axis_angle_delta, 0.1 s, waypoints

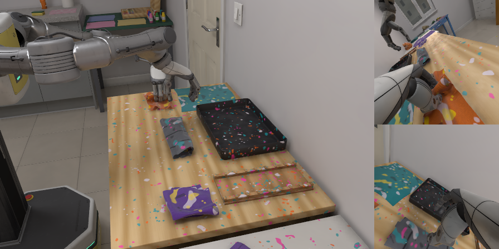R 702 -240 944, -4 7 -100, 100 1 -4, 59, tips 12 13 134, 25 89 136, 6 89 136, -11 89 131. L 645 50 815, -2 -3 -100, -1 100 -3, 5, tips 18 -45 131, 24 -65 134, 6 -68 134, -11 -67 131. Base. Camera 528 -1284 1427, 16 86 -49, 98 -20 -4

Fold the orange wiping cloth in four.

right position: 0.0 -0.1 0.0; rotation: 0.06 1.00 -0.03 0.8; gripper: 5.9; thumb: 0.0 0.0 0.0; index: 0.0 0.0 0.0; middle: 0.0 0.0 0.0; ring: 0.0 0.0 0.0
left position: 0.0 0.1 -0.3; rotation: 0.89 0.34 0.29 1.1; gripper: 0.6; thumb: -0.1 0.2 0.1; index: 0.0 0.1 0.0; middle: 0.0 0.1 0.1; ring: 0.0 0.3 0.0
base: 0.0 0.1 0.0
